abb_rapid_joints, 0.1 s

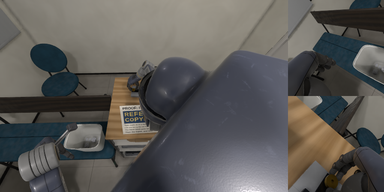R joints 65 45 -20 30 52 -76 -99, 420 -558 40, -1 -1 -100, 83 55 -1, 21, tips 15 29 125, 24 67 126, 6 64 125, -10 40 66, -22 39 59. L joints -34 17 -6 108 -21 -95 33, 429 3 229, 0 0 -100, -100 0 0, 96, tips 15 12 123, 21 -106 124, 4 -106 125, -13 -107 122, -28 -104 102. Torso joints 720. Base. Head -62 54. Camera 68 -68 771, 27 -52 -81, -88 -47 0
T_ROB_R: MoveAbsJ [64.8,45.2,-20.0,29.9,52.5,-75.7,-98.6], vmax, fine, tool0;
T_ROB_R: g_MoveTo 21.4;
T_ROB_R: Set_thumb [15.1,28.9,124.5];
T_ROB_R: Set_index [23.9,66.5,125.8];
T_ROB_R: Set_middle [6.3,64.0,125.2];
T_ROB_R: Set_ring [-9.9,39.9,66.2];
T_ROB_R: Set_little [-21.5,39.4,59.2];
T_ROB_L: MoveAbsJ [-33.7,17.0,-6.3,108.4,-21.1,-95.2,32.6], vmax, fine, tool0;
T_ROB_L: g_MoveTo 96.0;
T_ROB_L: Set_thumb [15.0,12.0,123.1];
T_ROB_L: Set_index [21.1,-105.7,124.2];
T_ROB_L: Set_middle [4.0,-106.2,125.3];
T_ROB_L: Set_ring [-12.6,-106.9,121.5];
T_ROB_L: Set_little [-28.2,-104.4,102.2];
Set_torso [719.9];
Set_base [0.0,0.0,0.0];
Set_head [-62.1,54.0];

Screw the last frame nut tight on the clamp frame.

T_ROB_R: MoveAbsJ [64.7,46.1,-20.1,28.4,52.9,-76.8,-100.2], vmax, fine, tool0;
T_ROB_R: g_MoveTo 6.5;
T_ROB_R: Set_thumb [16.1,36.9,121.5];
T_ROB_R: Set_index [22.9,62.5,123.8];
T_ROB_R: Set_middle [6.3,64.0,123.2];
T_ROB_R: Set_ring [-9.9,39.9,63.2];
T_ROB_R: Set_little [-20.5,39.4,56.2];
T_ROB_L: MoveAbsJ [-33.8,16.9,-6.3,108.7,-21.2,-95.3,32.6], vmax, fine, tool0;
Set_head [-61.9,54.0];
